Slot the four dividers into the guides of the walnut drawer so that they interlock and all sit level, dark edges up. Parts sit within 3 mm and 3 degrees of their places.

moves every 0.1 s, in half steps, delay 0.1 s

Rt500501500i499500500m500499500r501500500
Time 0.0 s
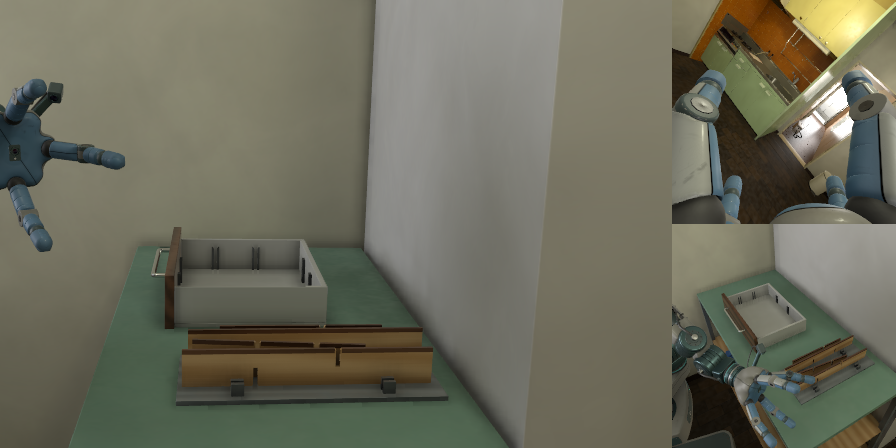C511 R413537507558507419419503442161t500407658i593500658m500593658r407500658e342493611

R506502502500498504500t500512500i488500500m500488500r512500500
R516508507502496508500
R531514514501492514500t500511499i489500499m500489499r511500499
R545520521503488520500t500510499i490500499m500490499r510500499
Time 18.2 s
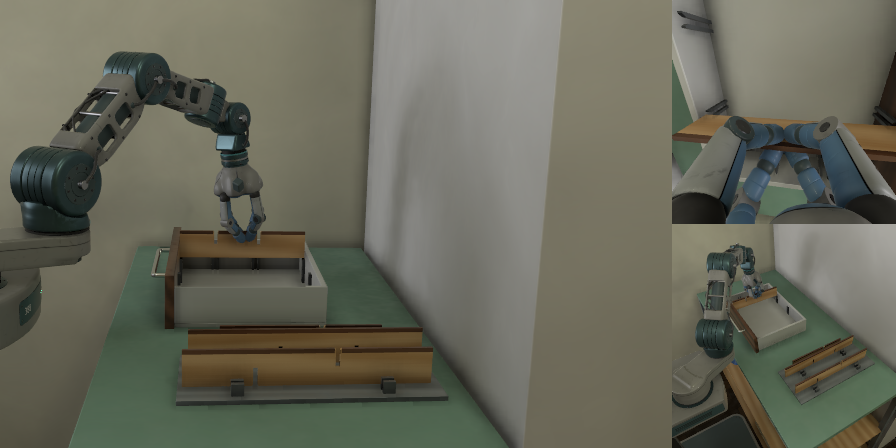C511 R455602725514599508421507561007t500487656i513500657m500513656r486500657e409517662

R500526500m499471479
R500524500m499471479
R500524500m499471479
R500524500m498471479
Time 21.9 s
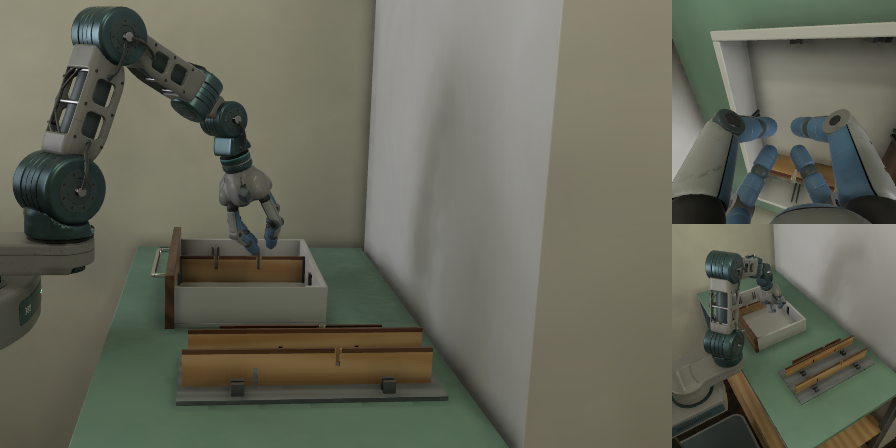C511 R468595677530593520422511562029t500476657i524500657m500524658r476500657e406497620

R527500395495502488500
R526500397493502494500
R527500395490502499500
R530500394489502503500
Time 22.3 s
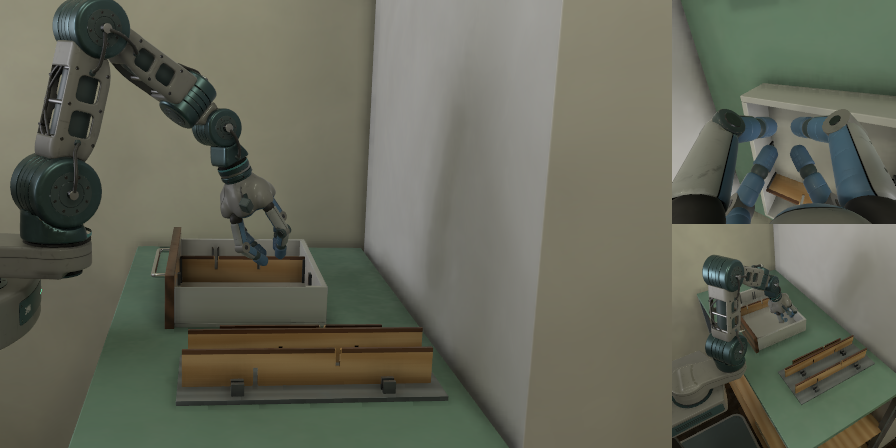C511 R474595654538591518425519563029t500476657i524500657m500524658r476500657e402495606

R529500396489502507500
R530500394492502512500
R530500394493502517500
R530500394494500519500
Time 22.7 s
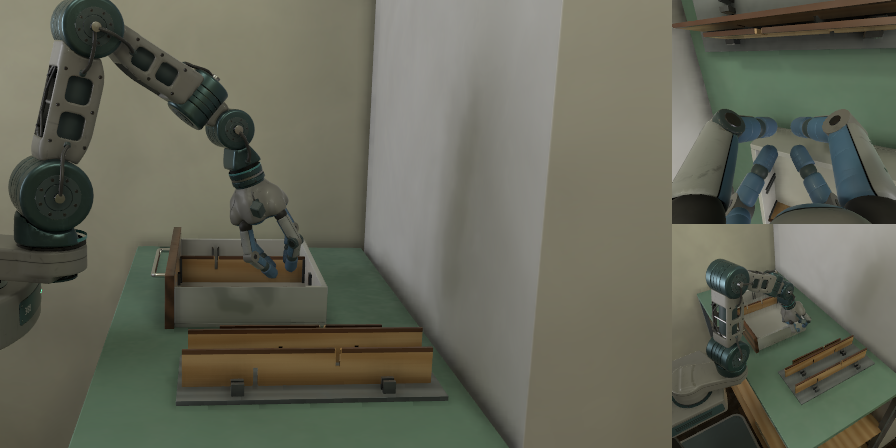C511 R479595634535593512424520562029t500476657i524500657m500524658r476500657e404495597

R531500395498500520500
R531500395501500519500
R530500394502498515500
R528504393502498509500
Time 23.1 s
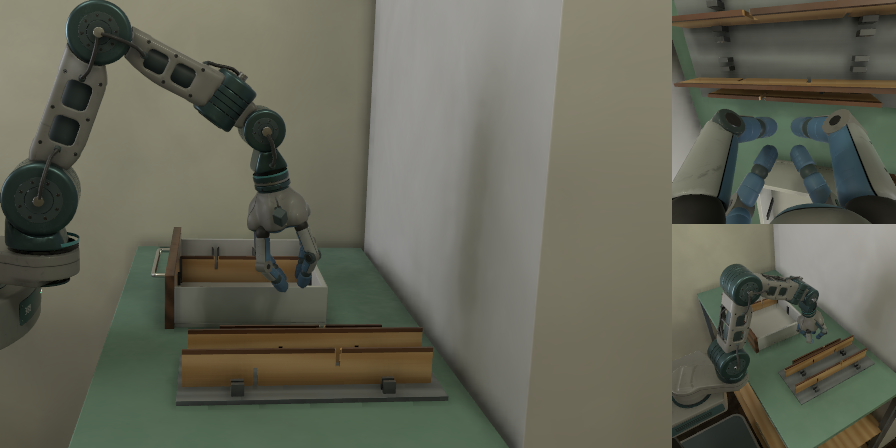C511 R485596610521597509422511562029t500476657i524500657m500524658r476500657e412497588

R528508393501500504500
R527518402
R524534413
R517540436
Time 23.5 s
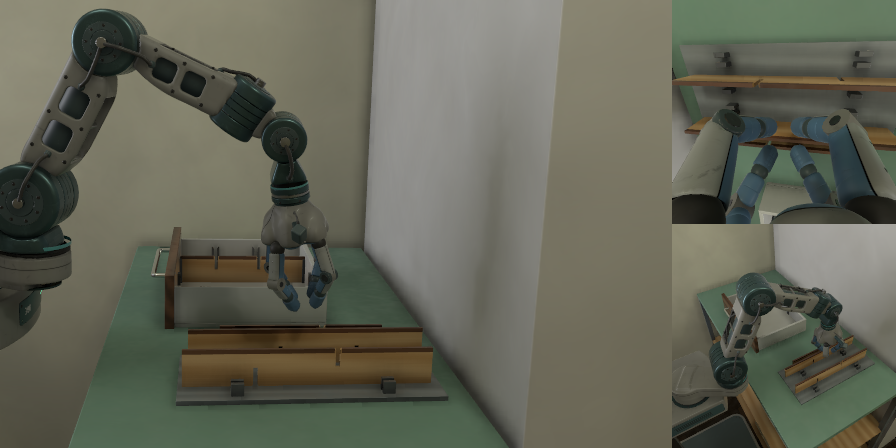C511 R492598585514598510421505561029t500476657i524500657m500524658r476500657e418501578

R510538467
R503526490500500500500
R500512500
hold
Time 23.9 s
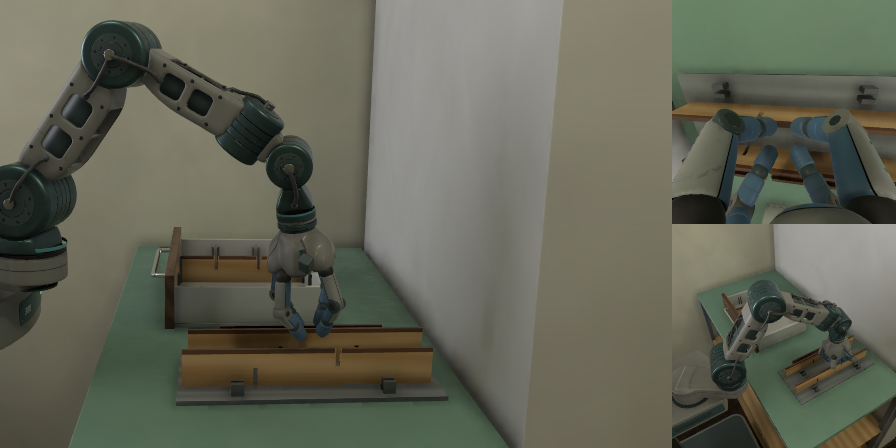C511 R494605576514598511421505561029t500476657i524500657m500524658r476500657e423505573

hold
hold
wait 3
R499500502
hold
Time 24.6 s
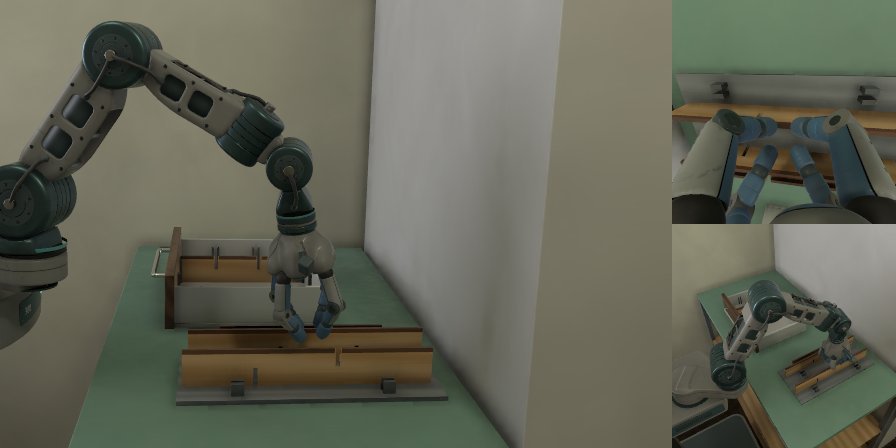C511 R494606576514598510421505561029t500476657i524500657m500524658r476500657e423505573

hold
hold
R502514501t500502499i497500499m500496499r503500499
R502528501t500506497i491500496m500491496r509500496
R502538501t500502500i496500499m500496499r503500499
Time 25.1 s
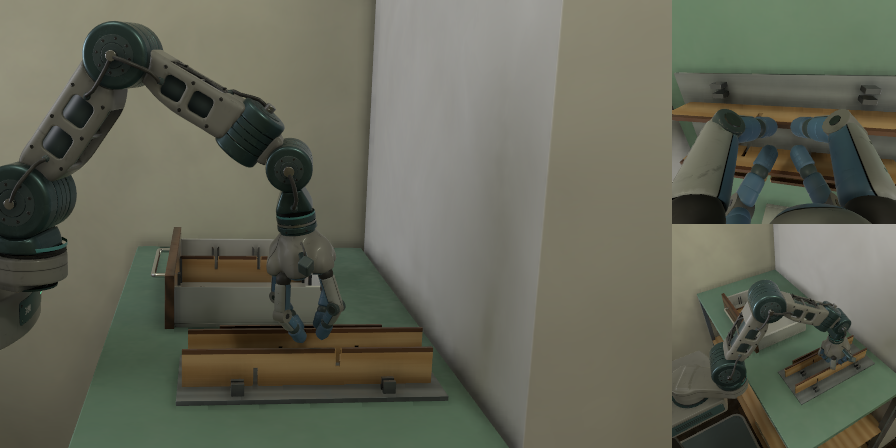C511 R494607576514598510421505561028t500476657i524500657m500523657r477500657e424505573

R500538500t500505498i492500496m500492496r508500496
R500532500t500507497i488500494m500488494r511500495
R500524500t500499501i501500501m500501501r499500501
R498514499t500500501i498500500m500498500r501500500
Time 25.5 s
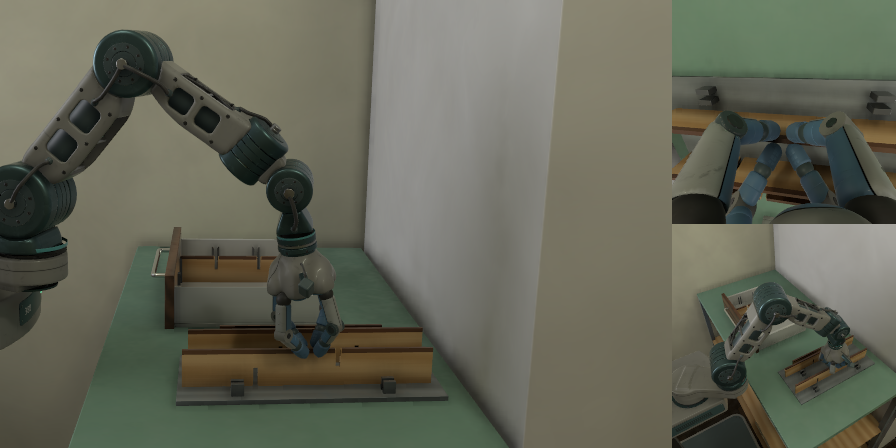C511 R495614576514598511421505561014t500483655i515500654m500515654r485500653e428508573

Rt500499501
Rt500497502i506500503m500507503r494500503
Ri508500504m500509504r492500504
Ri508500503m500509503r492500504
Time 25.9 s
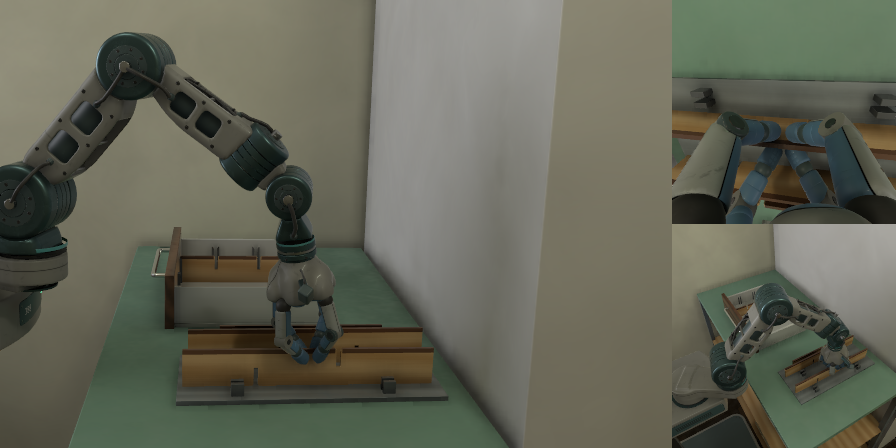C511 R494616576514598510421505561015t500482656i516500655m500515655r484500654e428508573

Ri503500501m500503501r497500501
hold
Ri499500500m500498500
Rt500506500i494500500m500494500r506500500
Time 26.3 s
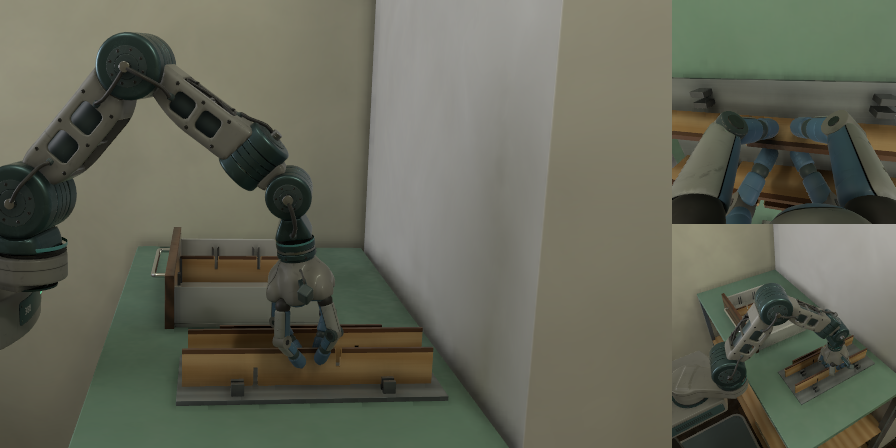C511 R494616576514598510421505561026t500479658i523500658m500523658r477500658e428508573

Rr505500500
Rt500506500i494500500m500494500r505500500
Rt500506500i494500500m500494500r506500500
Rt500506500i494500500m500494500
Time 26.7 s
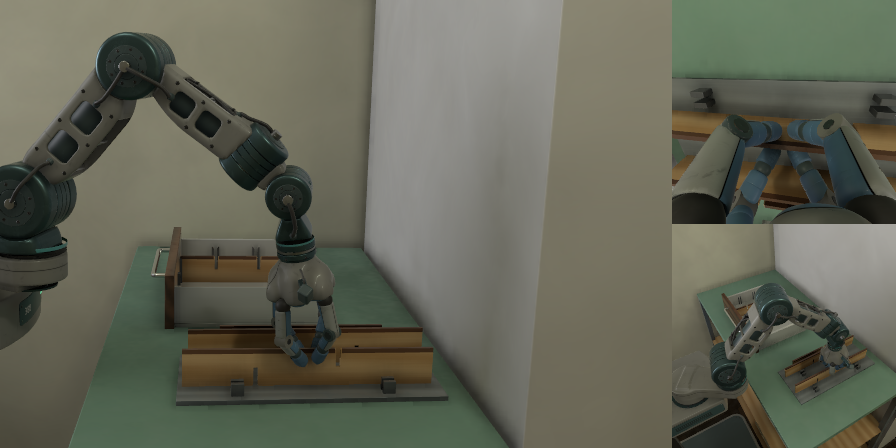C511 R494616576514598510421505561015t500484658i518500658m500518658r482500658e428508573

Rt500501499i494500499m500499499r501500499
Rt500506497i492500496m500491495r508500496
Rt500514491i481500488m500479487r520500488
Rt500521487i471500480m500469479r531500480
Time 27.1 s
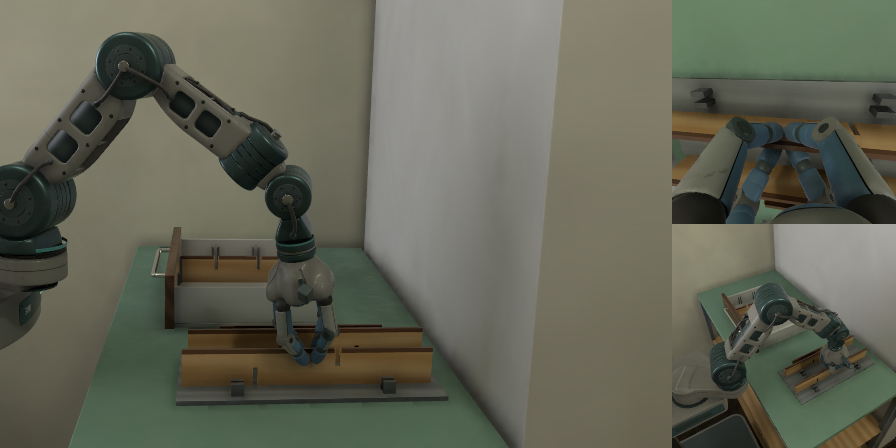C511 R494616576514598510421505561012t500486658i514500659m500517659r483500658e428508573

Rt500522486i470500478m500467477r532500478
R500496500i471500479m500468478r531500479
R500480500t500520488
R500462500
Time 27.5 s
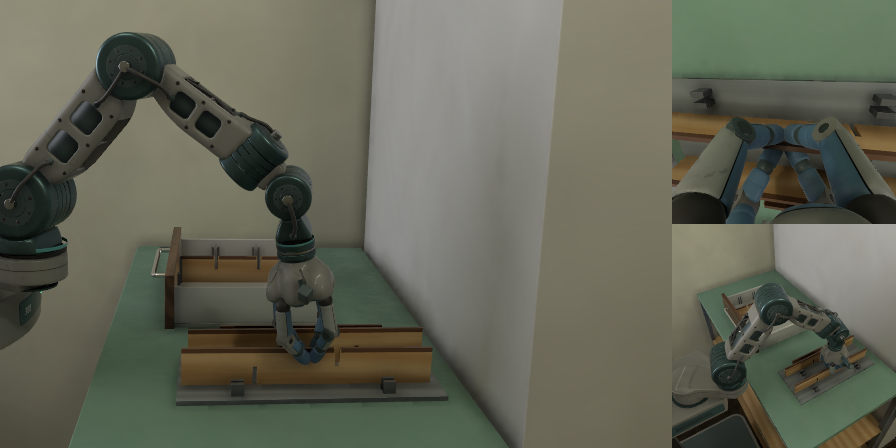C511 R494616576514598510421505561007t500488657i512500657m500514657r486500657e428508573

R500444500
R501428502
R498412506500502500500
R494402513498504499500
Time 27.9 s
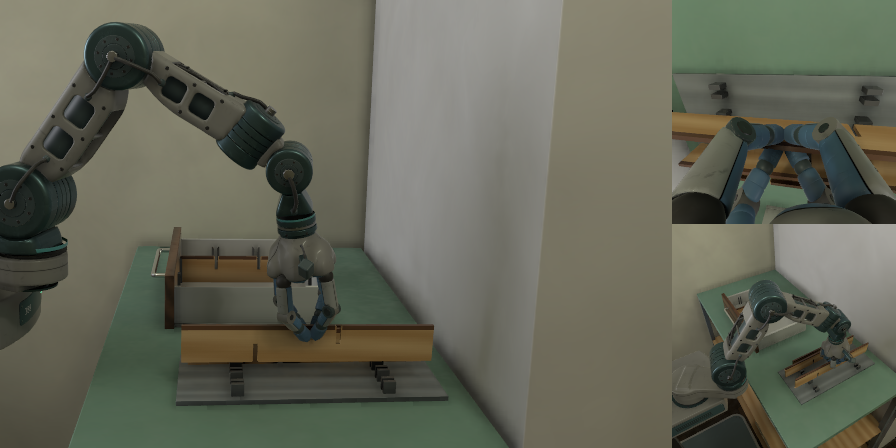C511 R494607576514598510421505561007t500488657i512500657m500514657r486500657e423504573

R485412537498510501500
R474432565498520501500
R467460584499528502500
R464480587504532501500
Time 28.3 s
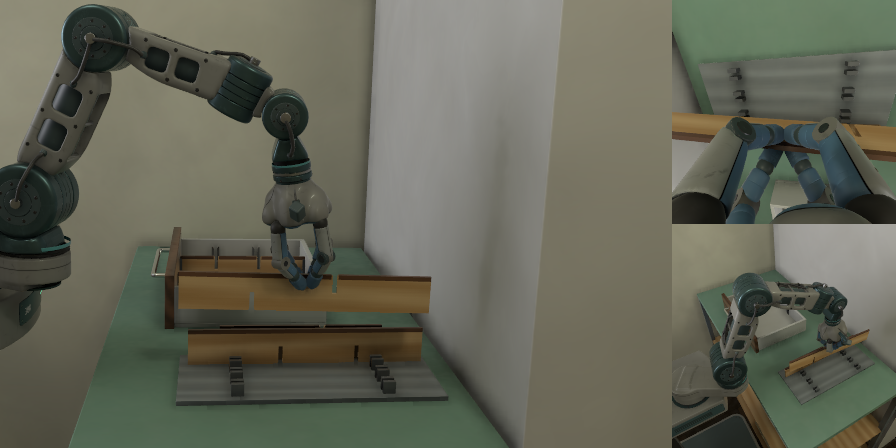C511 R491586584515599508427506568007t500488657i512500657m500514657r486500657e413498579

R464494585508534500500
R465500581512534502500
R466500578515532500500
R468500574518532497500
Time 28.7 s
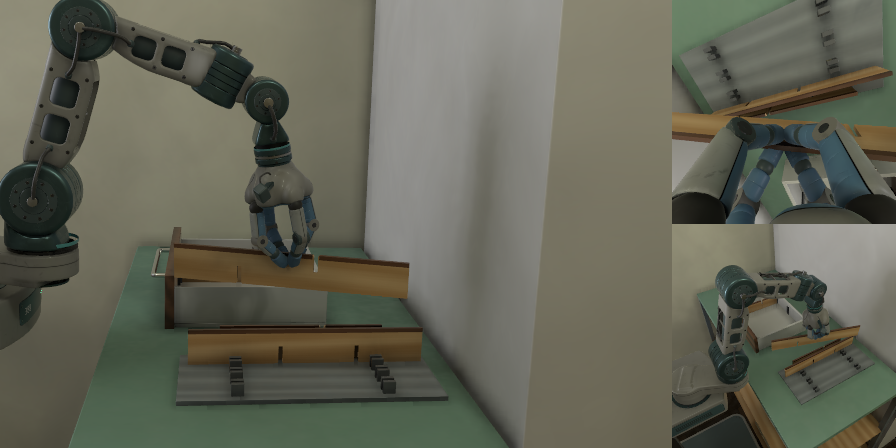C511 R484584600517598508443503582007t500488657i512500657m500514657r486500657e406495586

R468500572520530496500e466494502
R468500572521530494500
R469500570521530494500m499469479
R468500574519530491500
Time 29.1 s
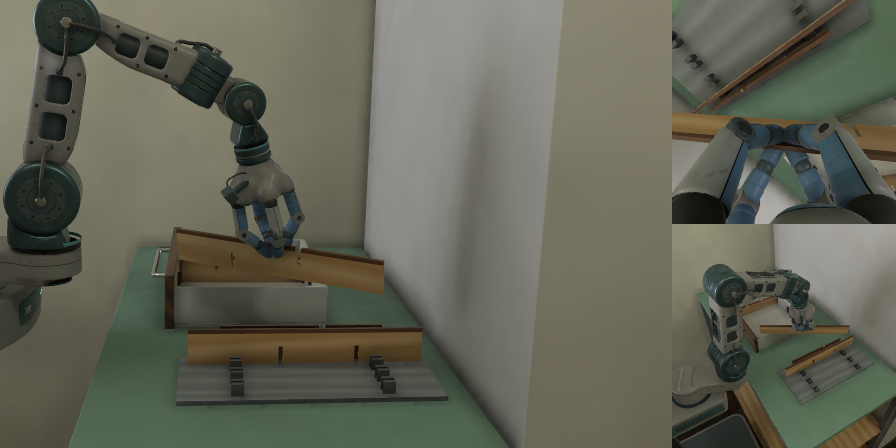C511 R478584617522596516464493593007t500488657i512500657m500514657r486500657e398494588

R465502575517530493500
R464500579512532493500m499469479
R465500583508534494500m499469479
R464500585506534495500m499469479
